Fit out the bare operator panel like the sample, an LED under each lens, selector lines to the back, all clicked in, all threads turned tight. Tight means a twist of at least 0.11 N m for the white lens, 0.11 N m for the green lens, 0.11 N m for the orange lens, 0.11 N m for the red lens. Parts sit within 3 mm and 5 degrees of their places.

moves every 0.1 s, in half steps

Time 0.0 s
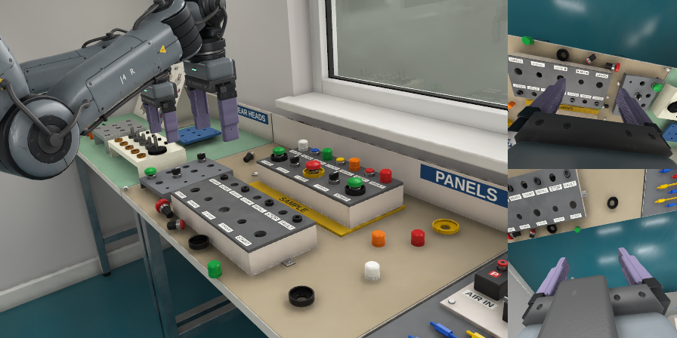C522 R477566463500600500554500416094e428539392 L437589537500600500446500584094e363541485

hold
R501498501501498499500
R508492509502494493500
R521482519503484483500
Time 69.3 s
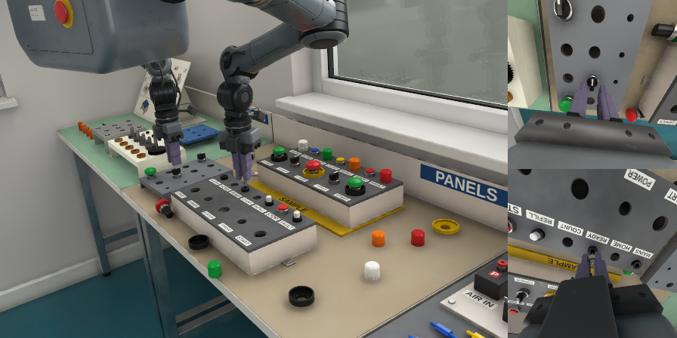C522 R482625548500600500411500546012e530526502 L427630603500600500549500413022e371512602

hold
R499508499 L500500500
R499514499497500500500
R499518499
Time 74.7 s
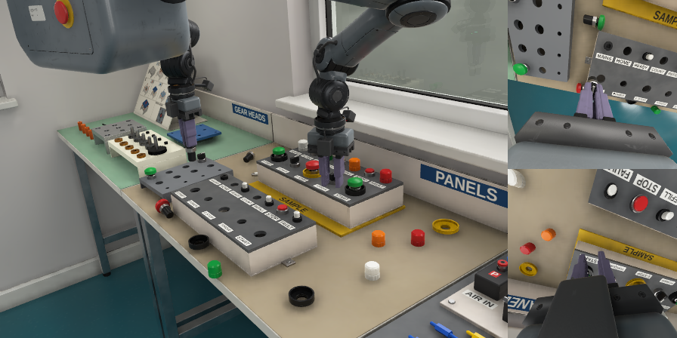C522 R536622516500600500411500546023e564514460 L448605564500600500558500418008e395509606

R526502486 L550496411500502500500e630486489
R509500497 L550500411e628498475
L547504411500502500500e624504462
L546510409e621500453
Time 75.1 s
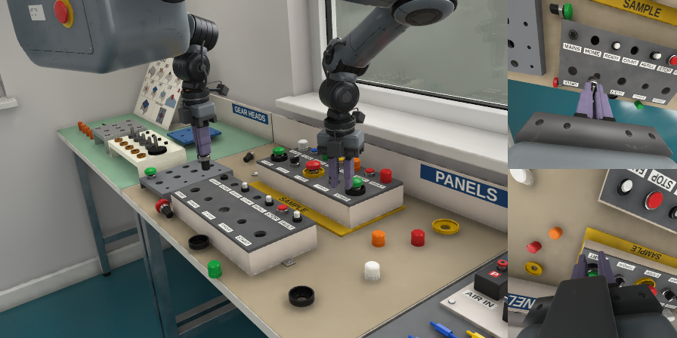C522 R539622515500600500411500546023e565514458 L459605544500600500556500417008e423508601

R499500499 L549514409499502501500e612512443
L550516411499502501500e595528437
L549522409e594518430
L547528413499502499500e589506423
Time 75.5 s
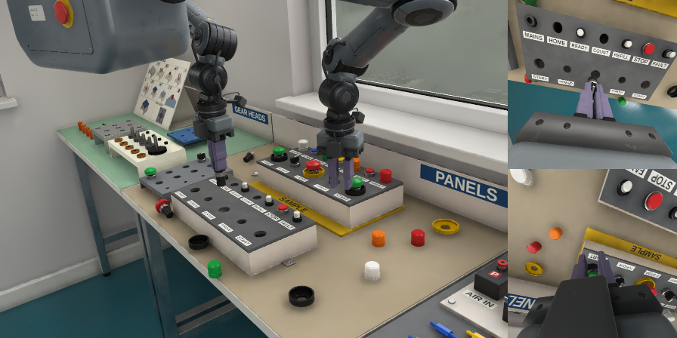C522 R539622515500600500411500546023e565514458 L470609524499600500556500417008e446511587

L544536422e571520424
L540542426500502500500
L530542441
L521536461500502497500
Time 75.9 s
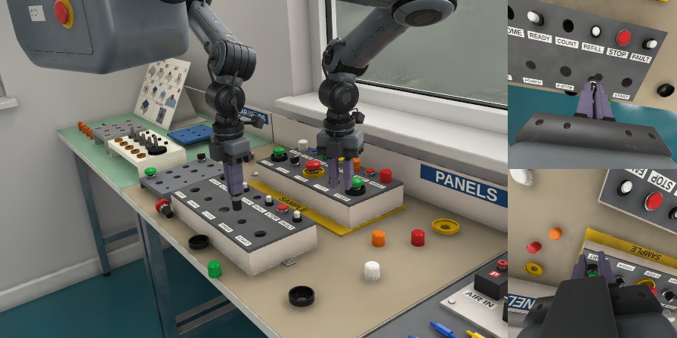C522 R539622515500600500411500546023e565514458 L478617509499600500554500416008e459517571

L510522485
L503506497
L500500500
hold
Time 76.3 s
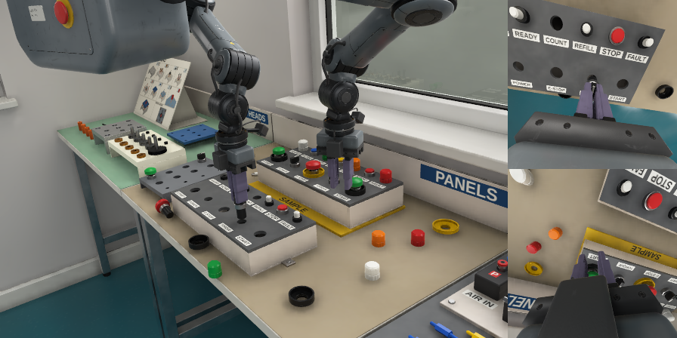C522 R539622515500600500411500546023e565514458 L480620506500600500554500416008e460519569

hold
L499506501
L497514500
L497518500
L500518500
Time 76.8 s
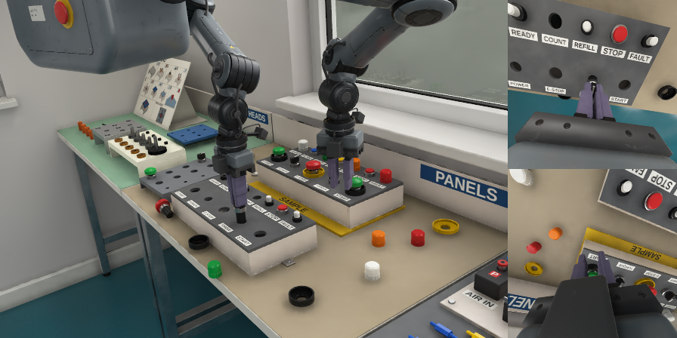C522 R539622515500600500411500546023e565514458 L479623506500600500554500416008e460521569

L500518500
L500520500
L500522500
L500520500
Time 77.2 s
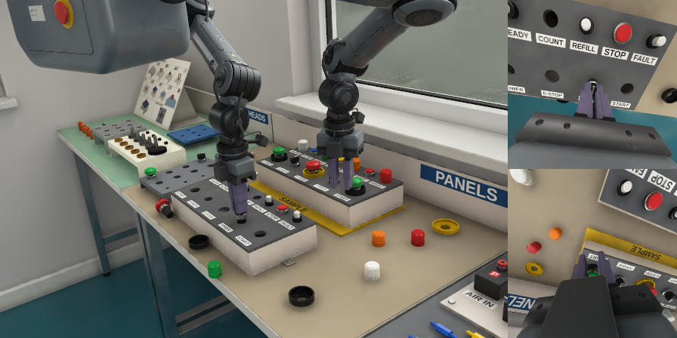C522 R539622515500600500411500546023e565514458 L479628506500600500554500416008e459523568

L500520500
L500520500
L500520500
L499526501
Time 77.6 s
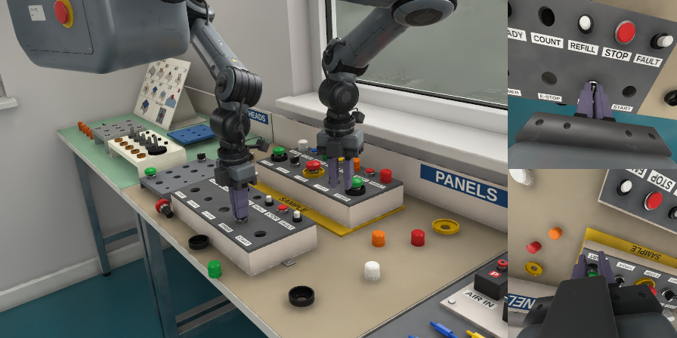C522 R539622515500600500411500546023e565514458 L480630506500600500554500416008e459525567

L499528501
hold
hold
hold
L499512501
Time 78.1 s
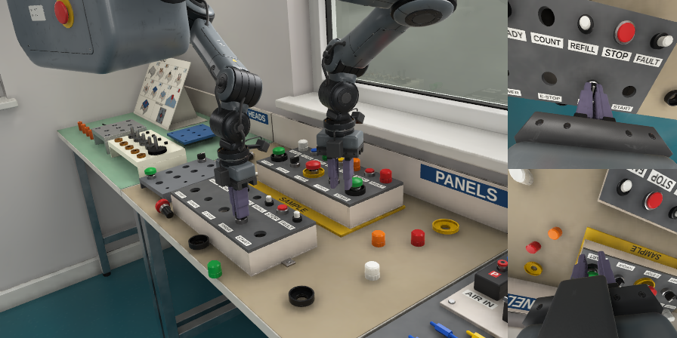C522 R539622515500600500411500546023e565514458 L480630506500600500554500416008e459525567

L499500501
L499496501
L500494500
hold
hold
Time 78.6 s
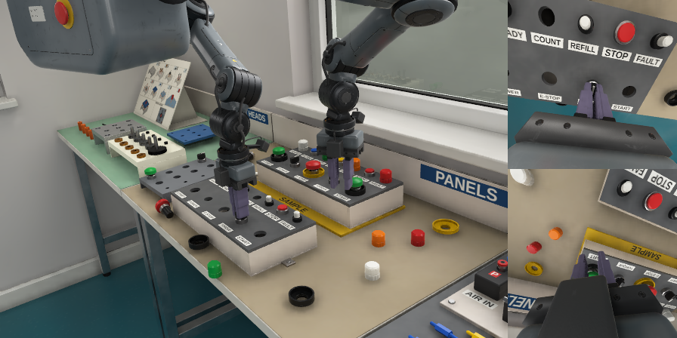C522 R539622515500600500411500546023e565514458 L480630506500600500554500416008e459525567

L500498500500500500510
hold
L500500500
hold
hold
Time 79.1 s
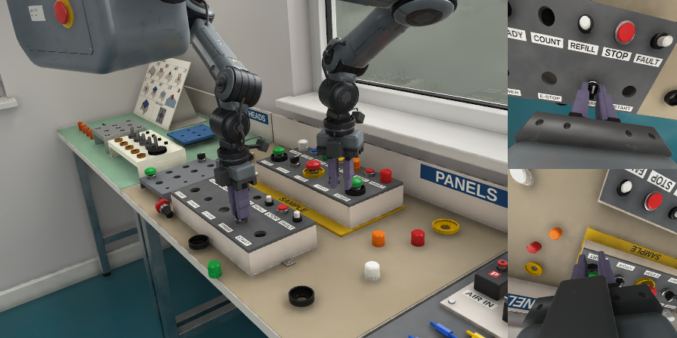C522 R539622515500600500411500546023e565514458 L480630506500600500554500416018e459525567

hold
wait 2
R512502486500488500521 L499480501
R525504471500476500500 L496458504500498500500
R533510463500472500500 L481450518500492500500
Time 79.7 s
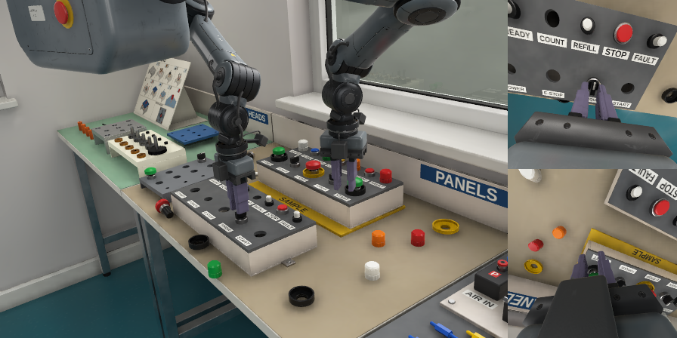C522 R541622513500600500409500540023e565513455 L479627506500600500554500416018e459523569

R533516463500470500500 L462454536500484500500e478468546
R530520465500468500500 L444468554500480500500
R530524465500468500500 L435484562501480501500
R529530467500468500500 L429500565500480503500
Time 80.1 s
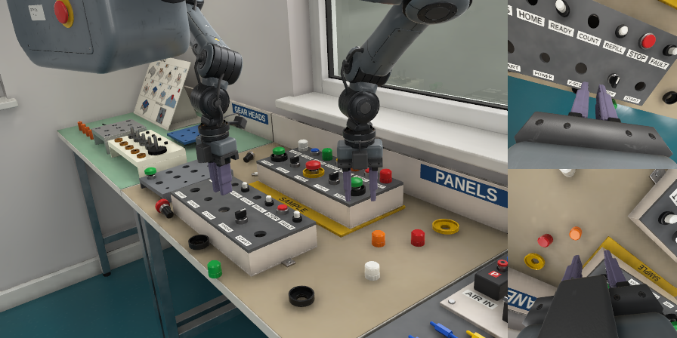C522 R549626504500600500401500515044e567512448 L468618517500600500565500424018e451517581

R526534467500468500500e502500484 L431514564499478501500
R523536472500468500500e500502492 L435526559500480500500
R522538476500468500500e499508493 L442534552500482500500
R517540478500470500500e497512497 L457538539500484500500
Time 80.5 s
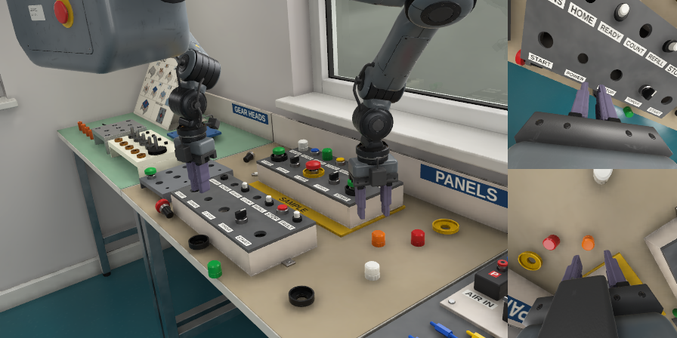C522 R554633498500600499400500494044e567513446 L455622528500600500575500434018e434519593

R513538485500474500500e497512503 L470534526501488501500
R509522492500486500500e499504501 L487520512
L498508504500498500500
hold
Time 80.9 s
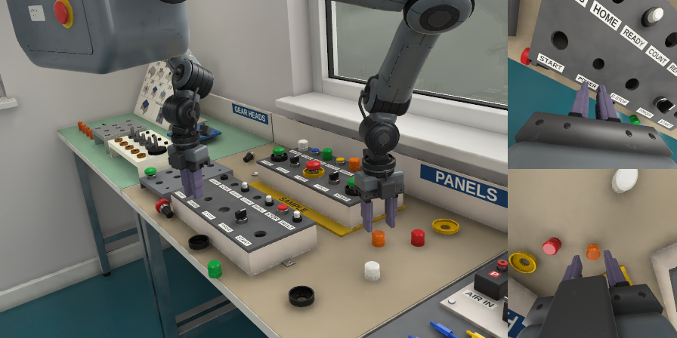C522 R556640495500600499402500479044e566515446 L450628533500600500580500439018e429521595

hold
hold
hold
R499510499
R497520500501498499500
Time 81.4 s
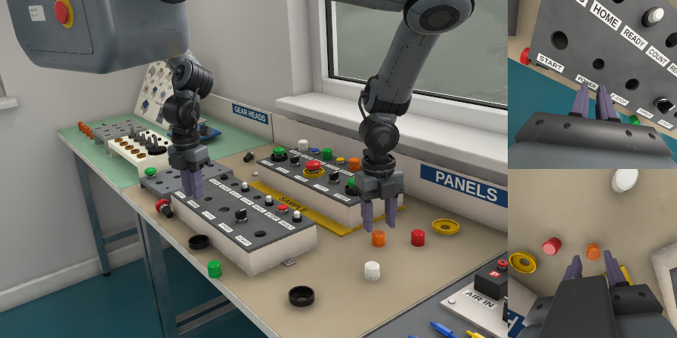C522 R556640495500600499402500479044e566515447 L450628533500600500580500439018e429521595

R497528500
R500530500500500500460
R500524500501500501460
R500514500500500500460
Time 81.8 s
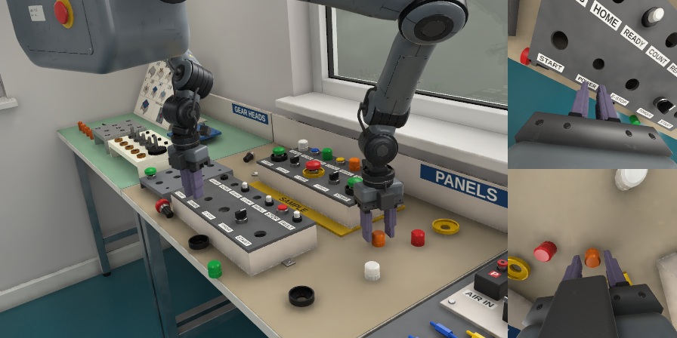C522 R556646495500600500402500478044e565519448 L450628533500600500580500439018e429521595

hold
R500502500500500500468
hold
hold
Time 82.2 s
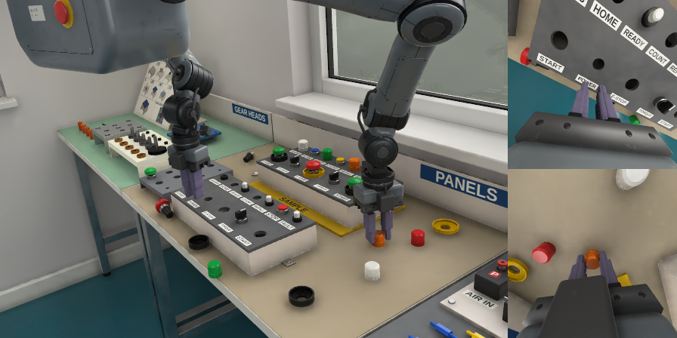C522 R556647495500600500402500478028e565519449 L450628533500600500580500439018e429521595

hold
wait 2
R500476500 L482498495
R500452500500498500500 L461498491e472514508
R491438505500486500500 L442498486e452528510
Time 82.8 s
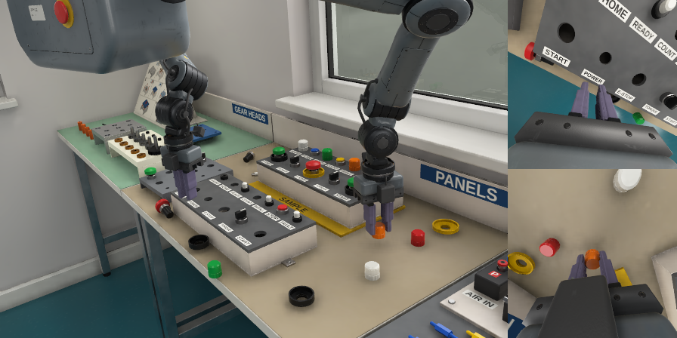C522 R556640495500600500403500476028e566516447 L444627532500600500580500439018e426522595

R477434511500472500500 L432498484e450528509
R461440518500466500500 L439500486e452528505
R451450524499464501500 L456504489e453528503
R441460528499462501500 L476504495e467518501
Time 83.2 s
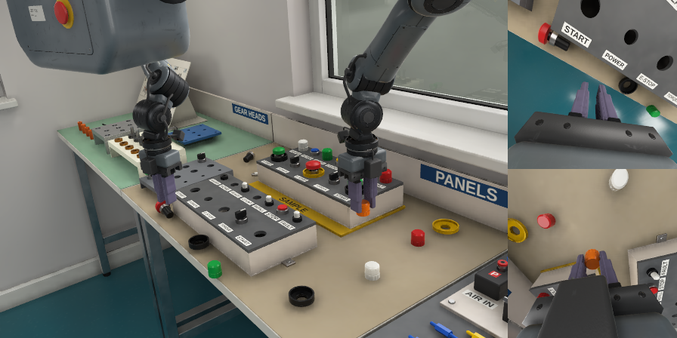C522 R546628500500600500412500452028e568509447 L433628529500600500580500439018e415529597

R437468533500462500500 L492500500
R436476534500464500500
R431482532500464500500
R430486534500464500500
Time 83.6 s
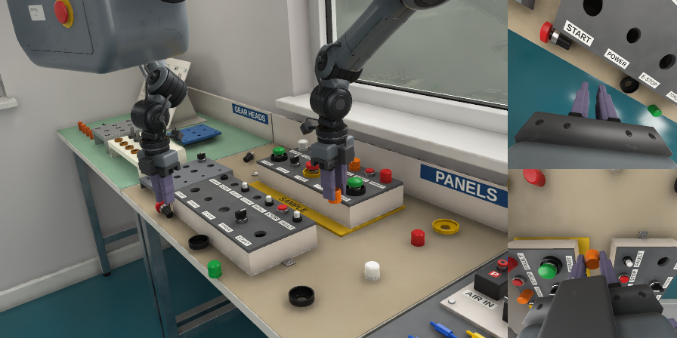C522 R532623507500600500429500429028e566507458 L432628529500600500580500439018e414529597

R431488535500464500500
R430490537500464500500
R430494534500464500500e473502570
R430498534499464501500e470500570
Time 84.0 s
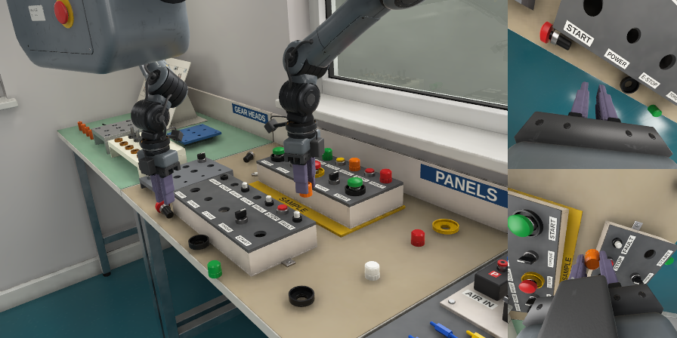C522 R516621514500600500452500412028e561508472 L432628529500600500580500439018e414529597

R431498535499462501500
R431502535500462500500
R430506534501464501500
R437510530501468501500
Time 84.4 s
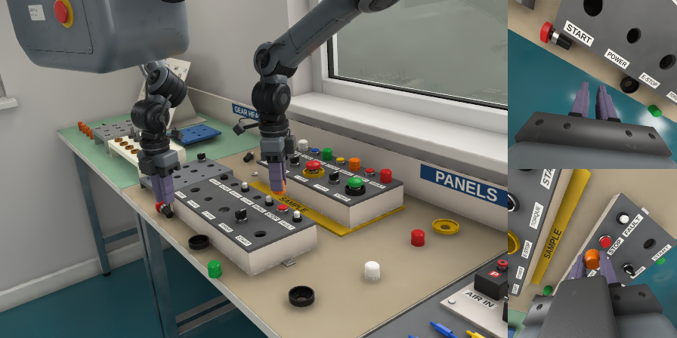C522 R501622522499600500478500402028e553509486 L432628529500600500580500439018e414529597

R450512523500474500500
R473508512500486500500
R491502505
hold
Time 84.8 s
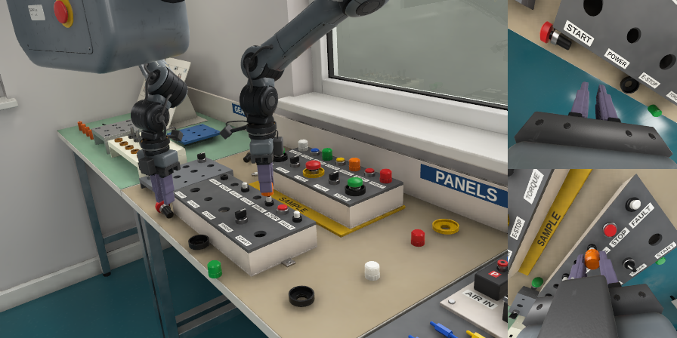C522 R496623524500600500487500401028e548511492 L433628529500600500580500439018e414529597

hold
hold
hold
R503516500
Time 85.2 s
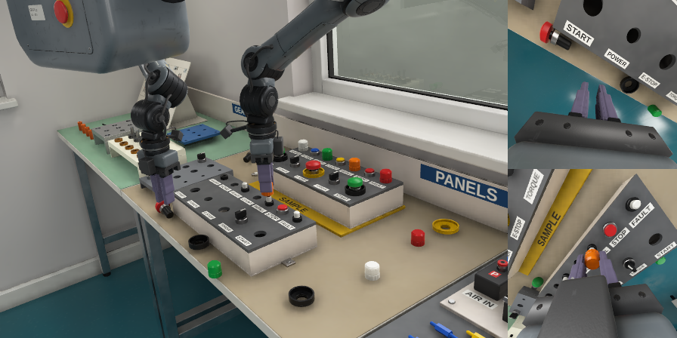C522 R496623524500600500487500401028e548511492 L433628529500600500580500439018e414529597

R504530502
R501528499
R501520499
R500514500
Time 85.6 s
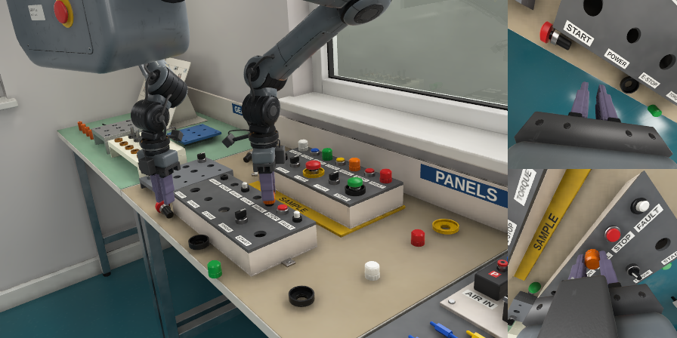C522 R497629524499600500487500401028e547515492 L433628529500600500580500439018e414529597

R500510500
hold
hold
R500504500500546500505
R500504500500592500500
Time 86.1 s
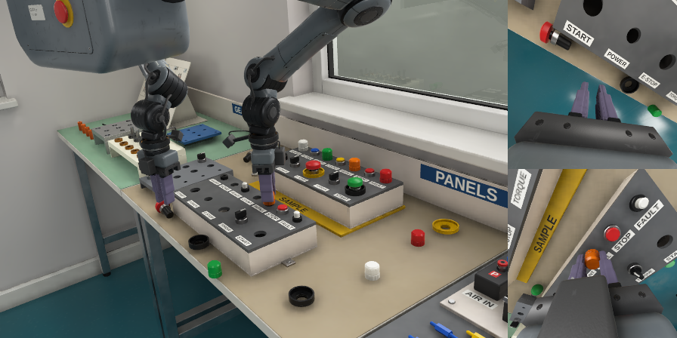C522 R497629524499600500473500404028e547516491 L433628529500600500580500439018e414529596

R500504500500608500500
R500504500500612500500 L500500500
R501504501500612500500
R501504501499610501500
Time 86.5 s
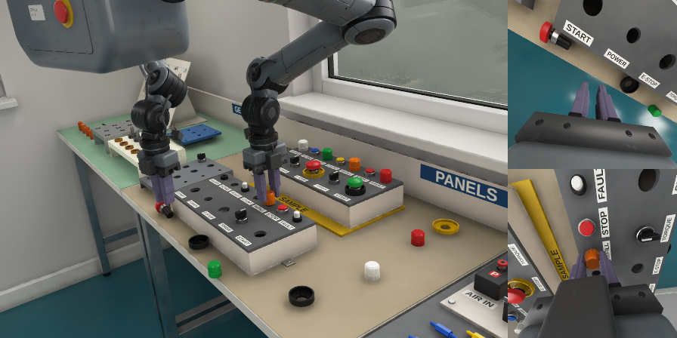C522 R496629524500600501411500454028e548524485 L433628529500600500580500439018e414529596

R501504501499610501500e498530480
R501504501500612500500
R501504501500612500500
R501504501499612501500
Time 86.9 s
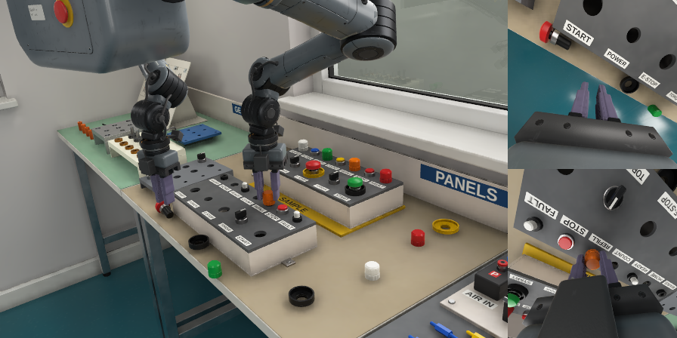C522 R496629524500600500406500534028e548531481 L433628529500600500580500439018e414529596

R501504501500612500500
R501504501500612500500
R503504500500612500500e499510493
R503504500500612500500e500502500
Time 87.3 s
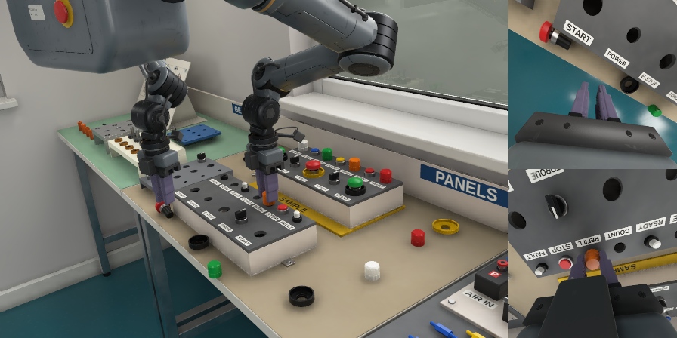C522 R496629524500600500463499593028e547536477 L432628529500600500580500439018e414530596

R503504500499612501500e500498503
R503504500499612501500
R503504500497612500500e499502501
R503504500497612500500e499502501
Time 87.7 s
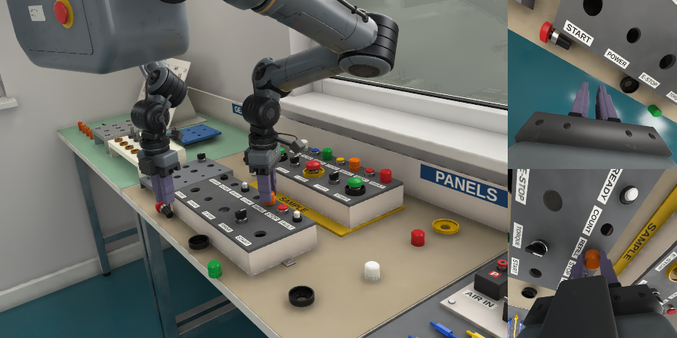C522 R496630524499600500544500590028e547536477 L432628529500600500580500439018e414530597

R503504500499610499500e500498503
R503504500499612499500e499504499
R503504500499612501500e500500500
R503504500500612500500e499504496
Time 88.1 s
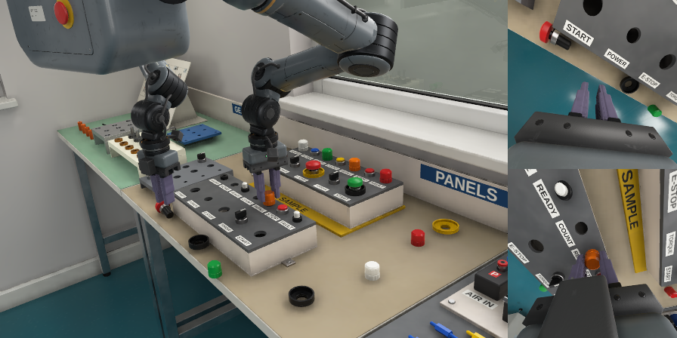C522 R496630524499600500596500528028e547536477 L433628529500600500580500439018e414530597

R501504499500612500500e499500499
R501504499499608501510
R501504499499588501508e496512493
R501504499500564500500
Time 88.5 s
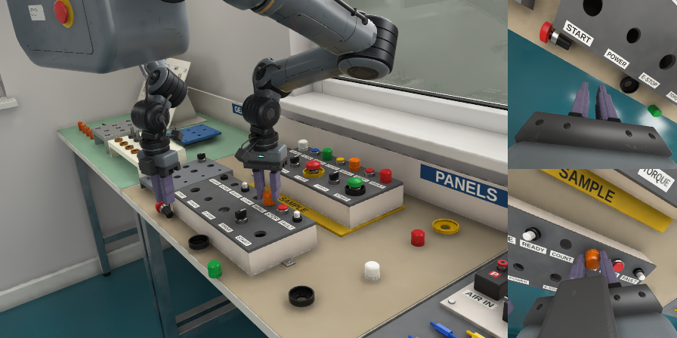C522 R496630524499600500589501454028e546537476 L432628529500600500580500439018e414530596

R501504499500534500500
R500502500500512500500
hold
hold
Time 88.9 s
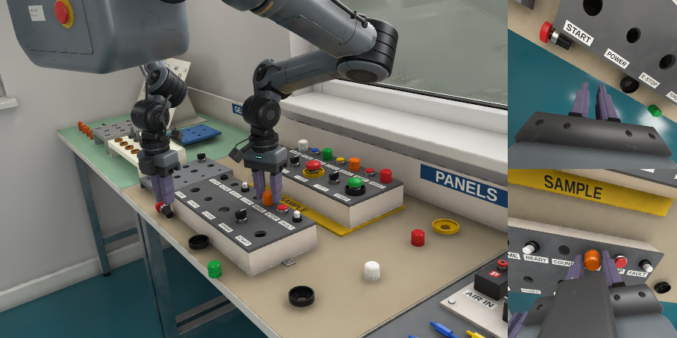C522 R497630524500600500581500441036e546539475 L433628529500600500580500439018e414530596

hold
hold
R500500500500454500500
R500500500500408500500
R501500501500392500500e508470523
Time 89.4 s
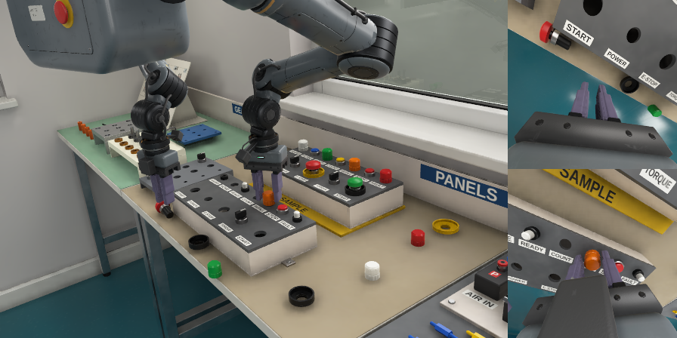C522 R497630524500600500592500462036e547537476 L433628529500600500580500439018e414530596

R500500500500390500500
R500500500500390500500
R499500499500390500500e504470521
R500500500500390500500
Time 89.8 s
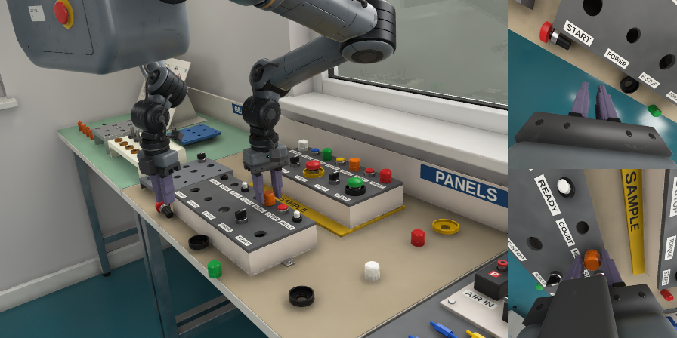C522 R497630524500600500591500543036e548530481 L433628529500600500580500439018e414530597

R501500501500390500500
R500500500500390500500e501466524
R499498499501390501500
R500500500501390501500
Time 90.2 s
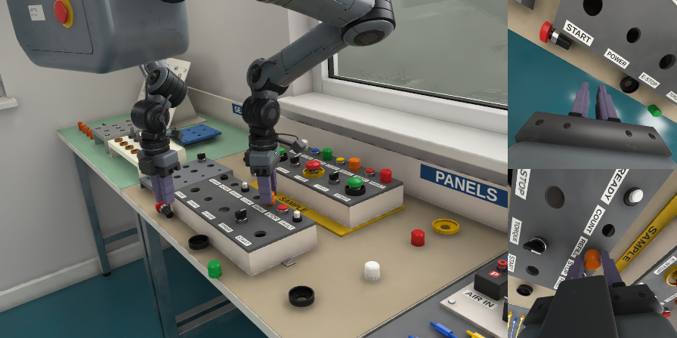C522 R497630524499600500519500598036e548523486 L433628529500600500580500439018e414529596

R500500500500390500500e494466528
R500500500501392499500
R500500500501392499500e489464529
R501500499500390500500
